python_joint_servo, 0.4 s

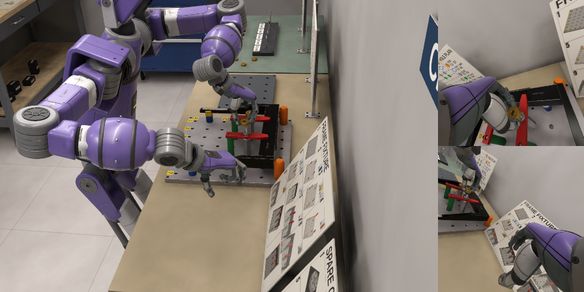R joints 86 102 -78 114 117 -39 -38, 392 -381 163, 14 10 -99, 80 57 17, 62, tips 15 8 124, 23 85 125, 6 85 126, -10 41 66. L joints 114 11 -102 116 65 -104 133, 407 -20 142, 0 1 -100, -87 -49 0, 23, tips 15 -26 125, 24 -64 125, 6 -63 125, -10 -42 56. Torso joints 494. Base. Camera 557 -1335 924, -15 82 -55, 99 14 -6
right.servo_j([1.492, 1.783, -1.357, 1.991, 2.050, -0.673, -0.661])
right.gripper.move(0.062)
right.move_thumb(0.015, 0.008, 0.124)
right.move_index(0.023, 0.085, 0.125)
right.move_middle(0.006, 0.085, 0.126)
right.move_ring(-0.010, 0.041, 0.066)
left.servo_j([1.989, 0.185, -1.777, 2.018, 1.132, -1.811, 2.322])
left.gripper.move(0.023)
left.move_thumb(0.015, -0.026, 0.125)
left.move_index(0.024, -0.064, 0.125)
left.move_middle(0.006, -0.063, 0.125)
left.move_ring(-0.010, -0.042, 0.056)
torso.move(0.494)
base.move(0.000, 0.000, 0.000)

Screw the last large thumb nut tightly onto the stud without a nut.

right.servo_j([1.492, 1.782, -1.358, 1.990, 2.051, -0.672, -0.662])
left.servo_j([1.969, 0.185, -1.801, 2.020, 1.106, -1.792, 2.333])
left.gripper.move(0.008)
left.move_thumb(0.016, -0.041, 0.121)
left.move_index(0.023, -0.057, 0.123)
left.move_middle(0.006, -0.056, 0.122)
